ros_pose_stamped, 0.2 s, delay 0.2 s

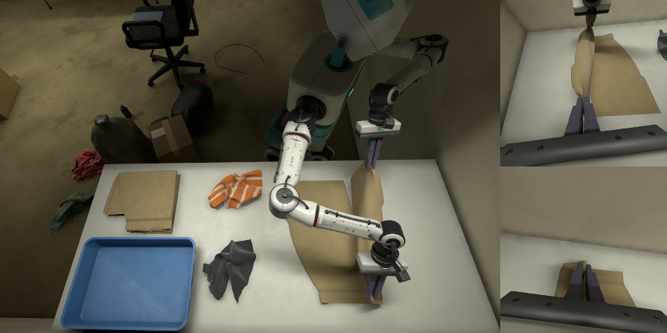R 485 -609 925, 24 -47 -85, -88 -47 1, 9. L 322 -222 1028, 27 -42 -87, -83 -56 1, 5. Base. Camera 211 -809 1869, -28 39 -88, 86 50 -5
right_pose: {position: {x: 0.4849, y: -0.6091, z: 0.9251}, orientation: {x: 0.825, y: -0.493, z: 0.235, w: 0.146}}
right_gripper: {position: 0.0087}
left_pose: {position: {x: 0.3217, y: -0.2217, z: 1.0285}, orientation: {x: 0.854, y: -0.453, z: 0.224, w: 0.125}}
left_gripper: {position: 0.0046}
base: {forward: 0.0000, left: 0.0000, turn_left: 0.000}

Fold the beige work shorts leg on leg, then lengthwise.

right_pose: {position: {x: 0.5140, y: -0.5849, z: 0.9255}, orientation: {x: 0.837, y: -0.472, z: 0.238, w: 0.140}}
right_gripper: {position: 0.0071}
left_pose: {position: {x: 0.3318, y: -0.2054, z: 1.0286}, orientation: {x: 0.865, y: -0.433, z: 0.226, w: 0.116}}
left_gripper: {position: 0.0067}
base: {forward: 0.0000, left: 0.0000, turn_left: -0.053}
